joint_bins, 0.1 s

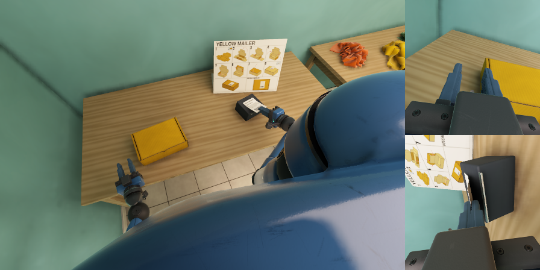R joints 65 7 81 68 -73 5, 452 -553 105, 92 12 -37, -37 -5 -93, 0. L joints -19 -32 112 -96 -22 101, 439 182 139, 99 6 -12, 6 -100 2, 35. Torso joints 724. Base. Camera 89 -28 831, 43 -20 -88, -42 -91 0

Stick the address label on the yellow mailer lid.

128 127 138 125 125 137 0 128 128 128 128 128 128 95 128 128 128 128
